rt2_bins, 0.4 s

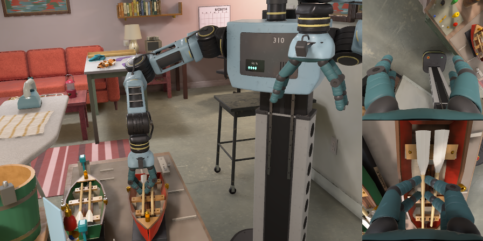R 452 -288 97, 0 0 -100, -61 79 0, 3, tips 19 -8 131, 19 10 131, -19 10 131, -19 -9 131. L 509 226 470, 0 0 -100, 0 -100 0, 112, tips 19 66 131, 19 -66 131, -19 -66 131, -19 66 131. Base. Camera 1258 401 678, -79 -52 -32, -54 84 -4

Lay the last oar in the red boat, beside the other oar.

0 128 128 125 128 128 128 255 128 128 128 128 128 128 128 128 128 128 128 128 128 128 128 128 128 128 0 128 128 128 128 128 128 128 128 128 128 128 128 128 128 128
